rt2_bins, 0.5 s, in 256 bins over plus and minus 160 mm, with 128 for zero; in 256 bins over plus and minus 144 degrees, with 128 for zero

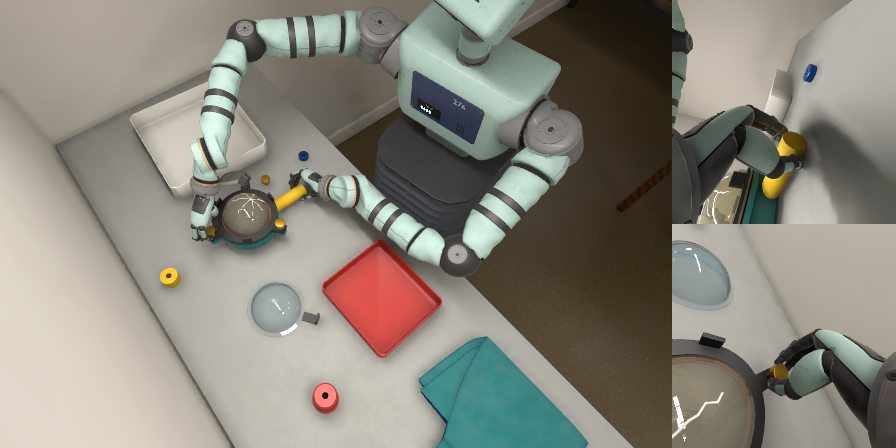R 656 -255 89, -1 0 -100, 95 31 -1, 18, tips 13 24 104, 18 54 105, 3 55 105. L 406 -215 20, 36 -38 -85, 17 92 -35, 25, tips 13 -19 104, 18 -56 105, 7 -57 105. Base. Camera 810 274 979, -36 -32 -88, -67 74 1

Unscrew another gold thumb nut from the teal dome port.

0 128 127 128 128 128 153 244 128 128 128 128 128 128 128 128 128 128 128 128 128 128 128 222 128 128 128 128 128 128 128 128 128 128 128 128
